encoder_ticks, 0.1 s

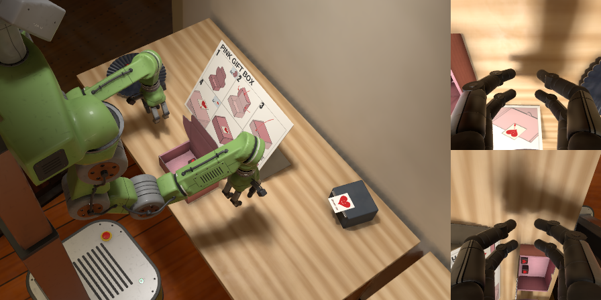R joints 20 -19 60 73 64 -152 -136, 437 -326 146, 0 0 -100, -100 0 0, 26, tips 18 -21 147, 18 21 147, -18 21 147, -18 -21 147. L joints -12 -25 58 74 47 -130 -40, 443 121 94, 6 -2 -100, 15 99 -1, 30, tips 18 23 146, 18 -23 146, -18 -23 147, -18 23 147. Torso joints 759. Base. Camera -162 -839 1547, 40 39 -83, 76 -65 5
2276,1835,2735,2878,2777,315,497,26,18,-21,147,18,21,147,-18,21,147,-18,-21,147,1914,1766,2706,2889,2584,571,1594,30,18,23,146,18,-23,146,-18,-23,147,-18,23,147,759,0,0,2048

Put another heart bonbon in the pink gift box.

2275,1832,2741,2874,2773,318,494,26,18,-21,147,18,21,147,-18,21,147,-18,-21,147,2032,1804,2686,2867,2600,547,1475,30,18,23,146,18,-23,146,-18,-24,147,-18,23,147,758,0,0,2048
